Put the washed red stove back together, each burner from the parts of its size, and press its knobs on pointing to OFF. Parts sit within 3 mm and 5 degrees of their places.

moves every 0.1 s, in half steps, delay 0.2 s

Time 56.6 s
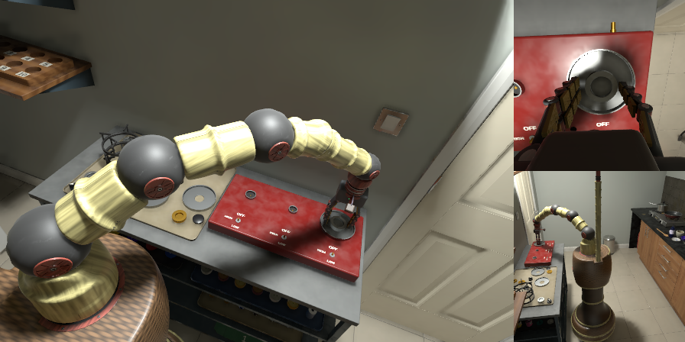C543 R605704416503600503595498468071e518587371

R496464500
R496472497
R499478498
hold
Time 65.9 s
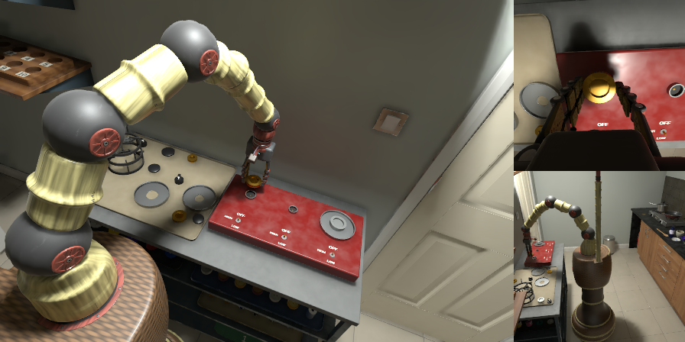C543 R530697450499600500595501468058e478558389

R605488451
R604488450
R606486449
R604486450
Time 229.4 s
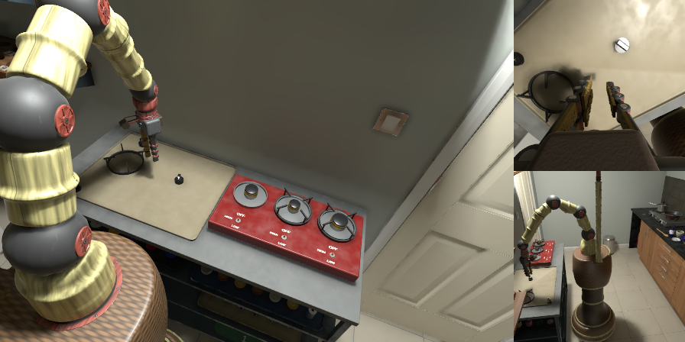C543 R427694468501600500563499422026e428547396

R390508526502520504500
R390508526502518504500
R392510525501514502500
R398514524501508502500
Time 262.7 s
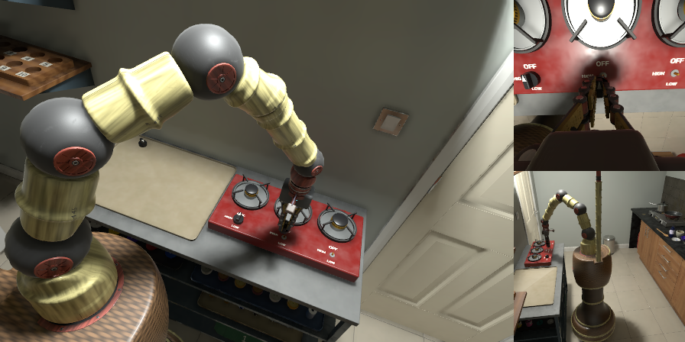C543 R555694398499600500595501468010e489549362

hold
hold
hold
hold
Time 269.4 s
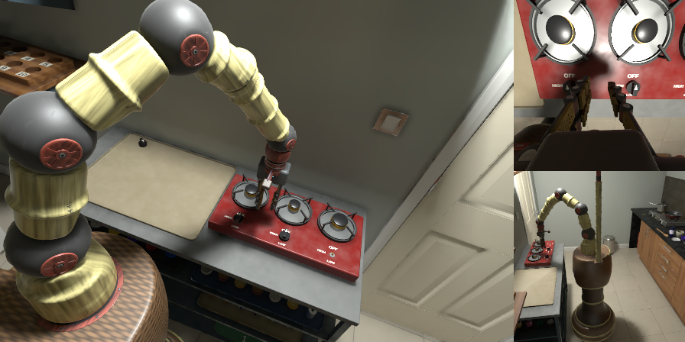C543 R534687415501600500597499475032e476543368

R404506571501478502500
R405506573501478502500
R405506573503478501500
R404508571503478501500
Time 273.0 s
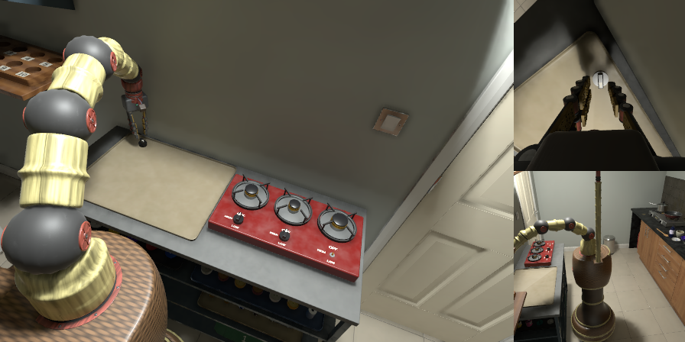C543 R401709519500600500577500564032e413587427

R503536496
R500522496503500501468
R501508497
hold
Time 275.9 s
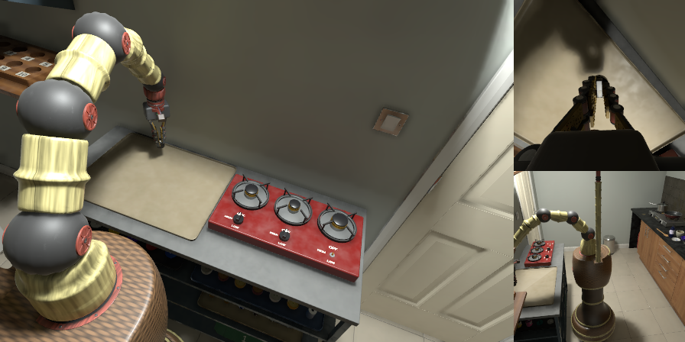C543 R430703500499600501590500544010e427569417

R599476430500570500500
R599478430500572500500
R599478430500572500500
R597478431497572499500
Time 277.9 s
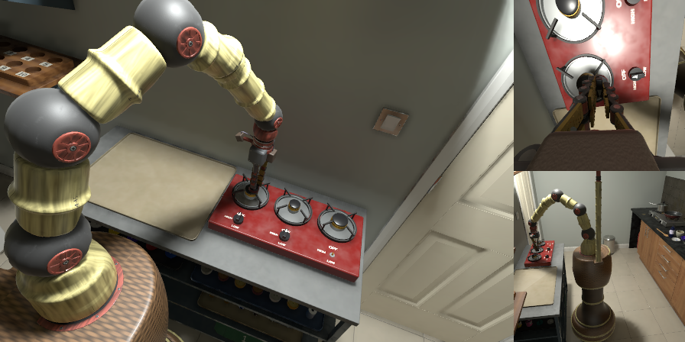C543 R529684431499600501451500413010e473544375

R594478433499572498500
R594476433499572498500
R593478431499572498500
R594476433499572498500
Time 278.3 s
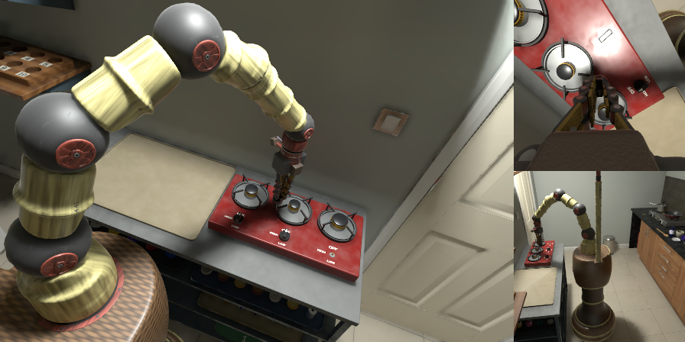C543 R549680418499600500414499449010e482545369

R594478433499568498500
R594482433499562498500
R594486433499554498500
R594500433500544500500
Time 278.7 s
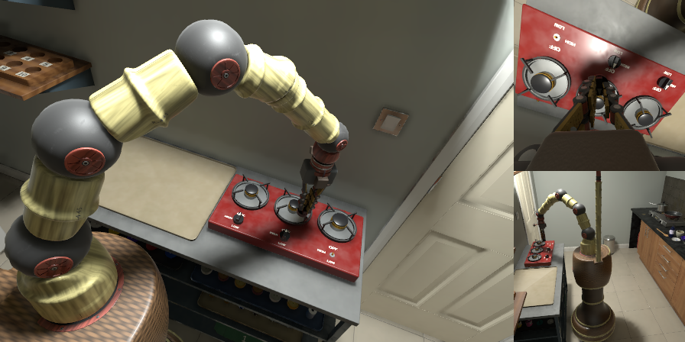C543 R569676404499600500400499495010e491548363

R592516433499536498500
R581544439499526498500
R569564450501518497500
R544582467501510497500
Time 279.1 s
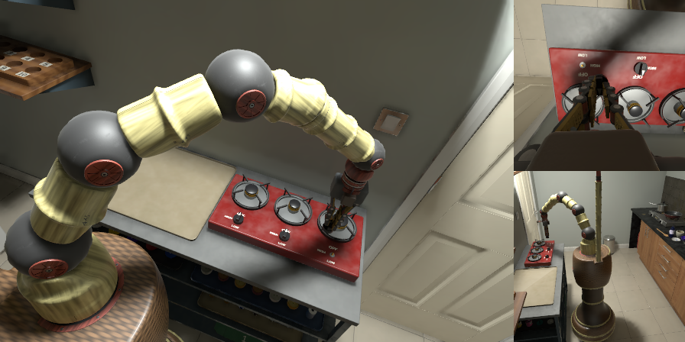C543 R588678391499600500403499526010e502555357

R524586481
R505570493
R499546498
R497518499
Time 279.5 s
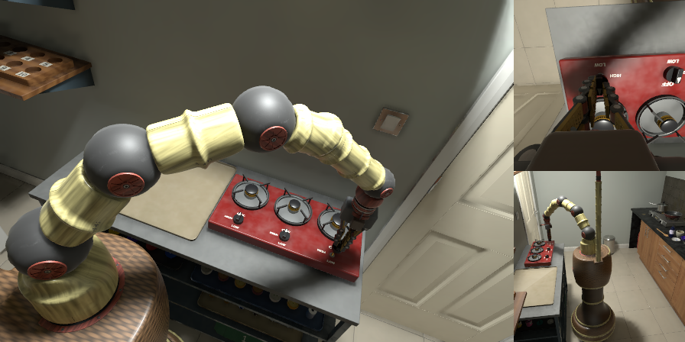C543 R597695384499600500405499532010e512567355

hold
hold
hold
hold
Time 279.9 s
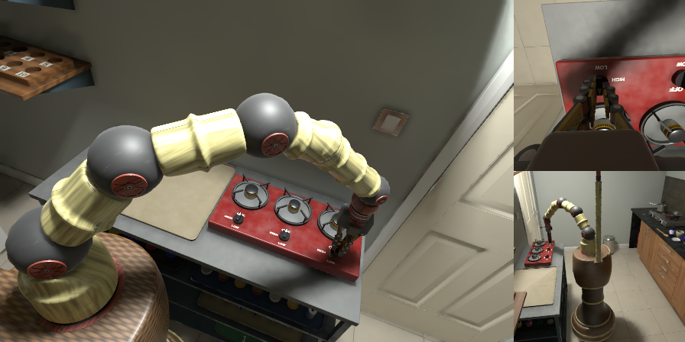C543 R597699384500600500405500532010e514571356

hold
R494496501
R492498502
hold
R497496499
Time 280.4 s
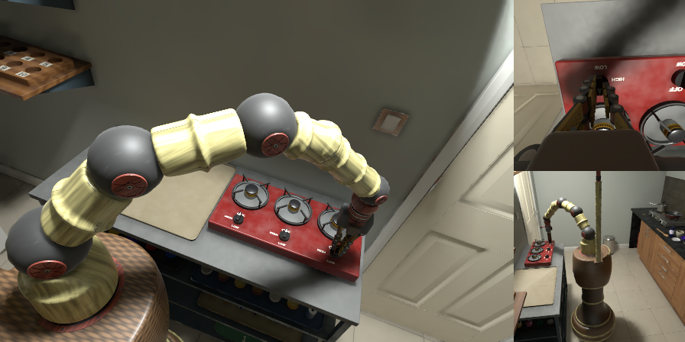C543 R597699385500600500405500532010e514571356

hold
hold
hold
R496496500
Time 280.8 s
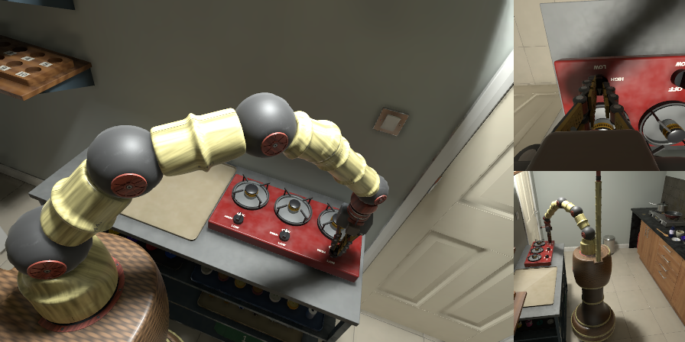C543 R597699385500600500405500532010e514571356

R493498499
R495502498
R497506499
R497508499
R497510499
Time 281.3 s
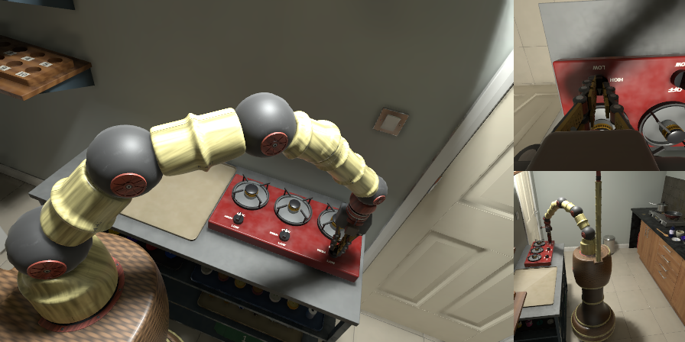C543 R596700385500600500405500532010e514570356

R497508499
R497508499
R497510499
R497514499
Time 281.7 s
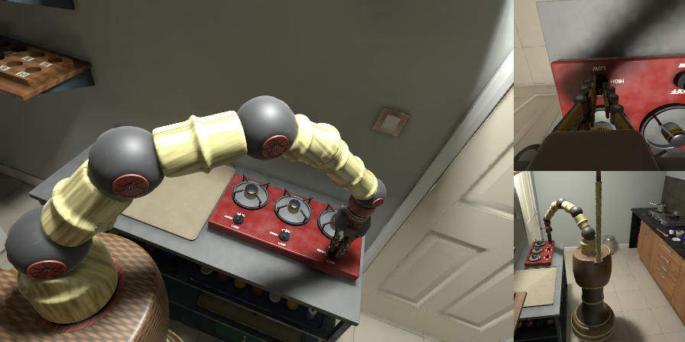C543 R596702385500600500405500532010e515572357

R497520499
R497524499
R497528499
R497534499
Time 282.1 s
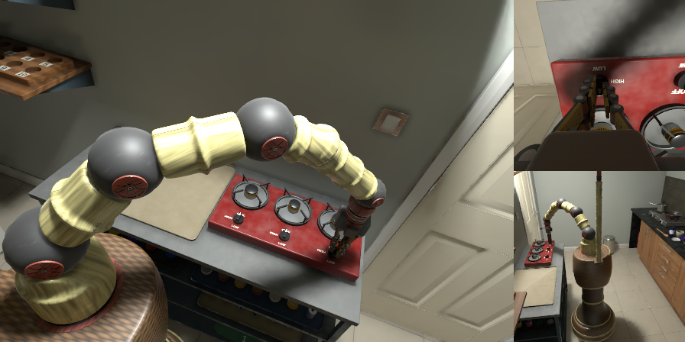C543 R597702385500600500405500532010e515573357

R497538499
R497542499
R496546497
R501500497500500500500
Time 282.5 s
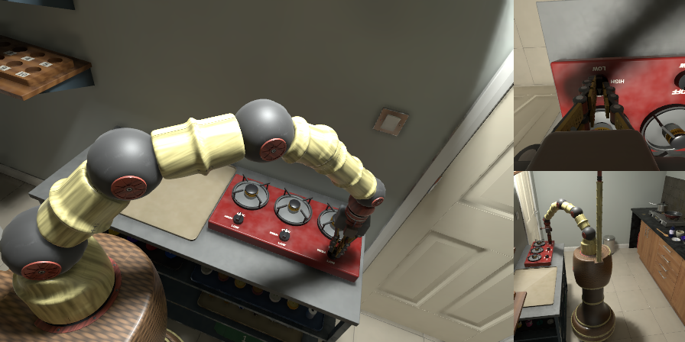C543 R596703385500600499405500532011e516574357

R499500498
hold
hold
hold
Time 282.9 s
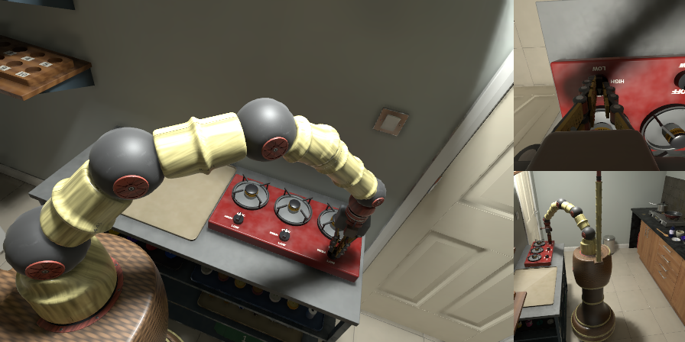C543 R597703385499600499405500532010e515573357

hold
R496498497502500499500
R496496497
R497494499
R497492499
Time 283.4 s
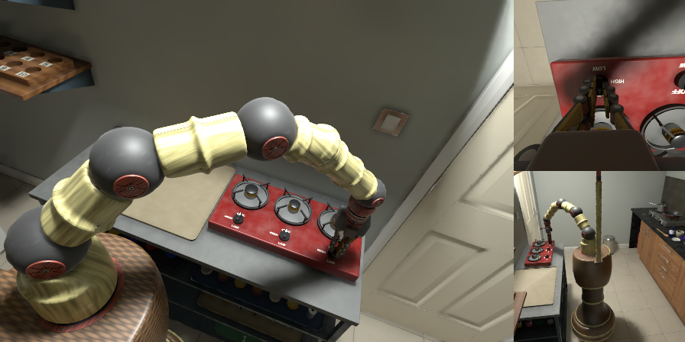C543 R596703385500600500405500532010e515573357

hold
hold
R496492497502500499516
hold
hold
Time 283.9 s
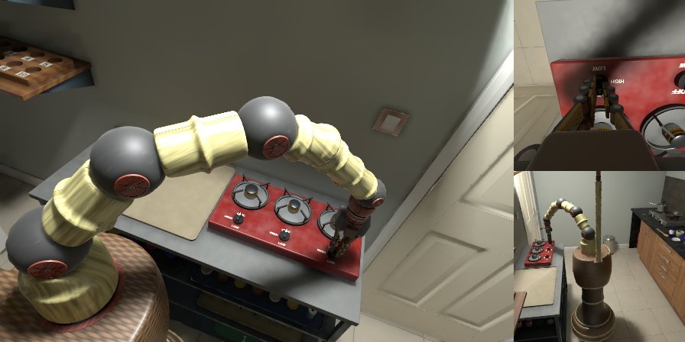C543 R596703385500600500405500532010e515572357

hold
hold
hold
R497500499
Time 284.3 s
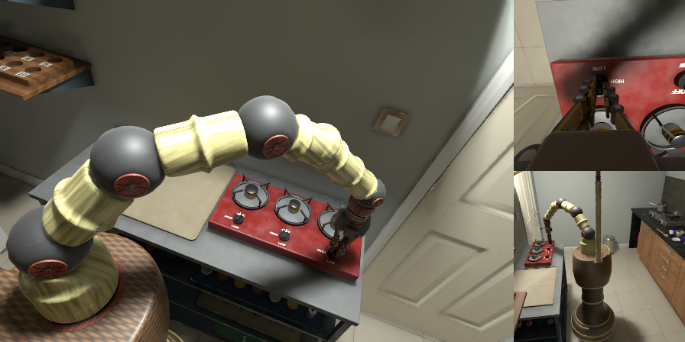C543 R596702385500600500405500532013e515572357

hold
R499490498
R497474499
R497452499500500500540
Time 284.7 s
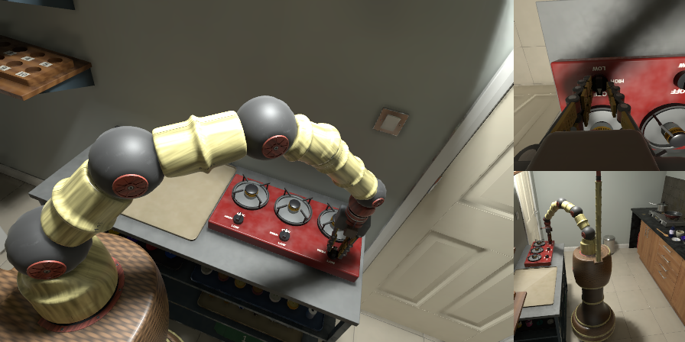C543 R596702385500600500405500532027e515572356

R494434501500500500540
R490418507500500500540
R482408518500500500540
R473408531500500500537
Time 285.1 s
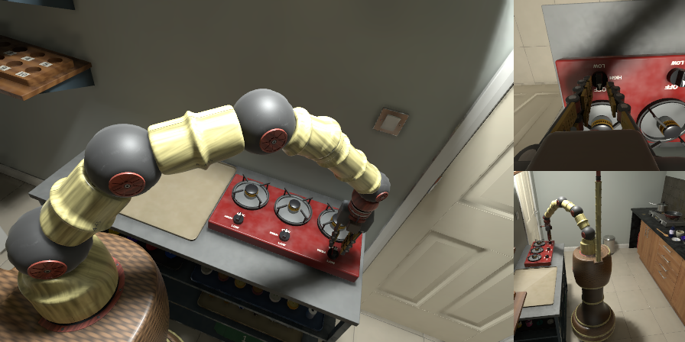C543 R596695385500600500405500532027e512568356

R465414542
R461428547
R463442546
R470456538
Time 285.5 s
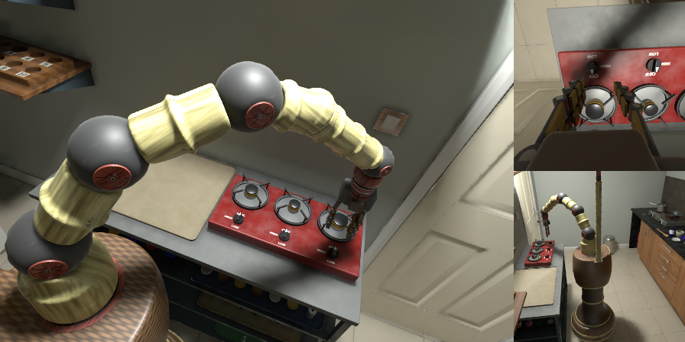C543 R592677391500600500405500532057e505557357

R478470527
R485480514
hold
R496494500
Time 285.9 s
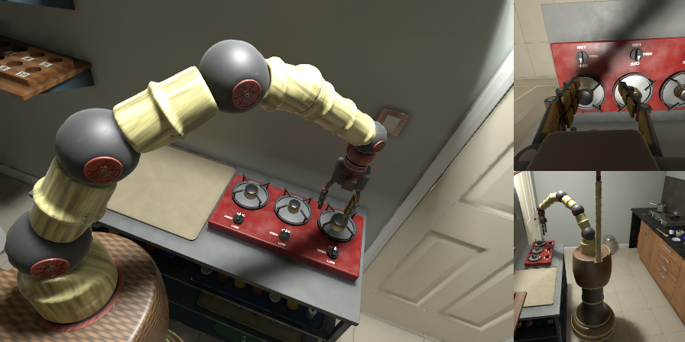C543 R586668398500600500405500532069e499552359

hold
hold
hold
hold
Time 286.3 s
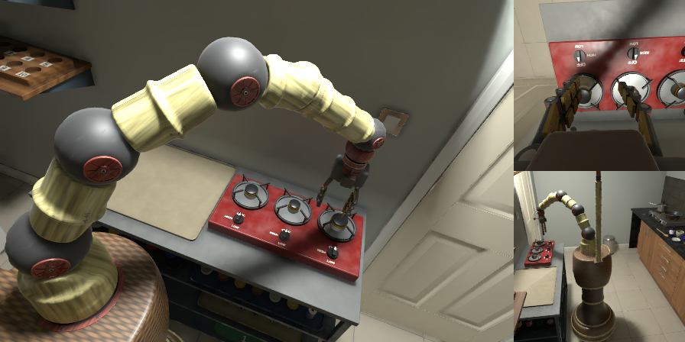C543 R585667400500600500405500532069e499552360

hold
hold
hold
hold
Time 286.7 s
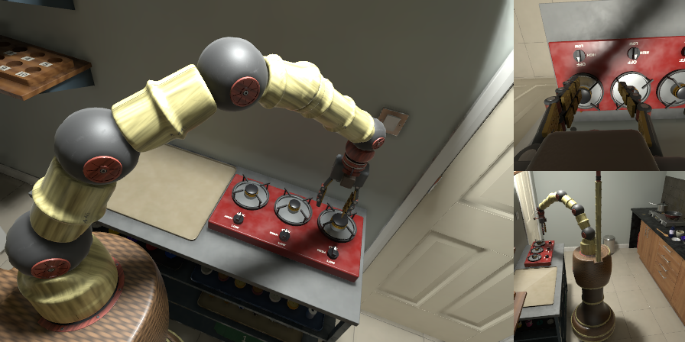C543 R585667400500600500405500532069e499552360

hold
hold
hold
hold
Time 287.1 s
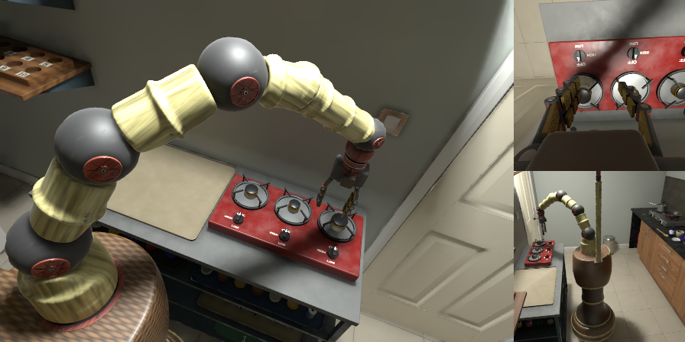C543 R585667400500600500405500532069e499552360

done
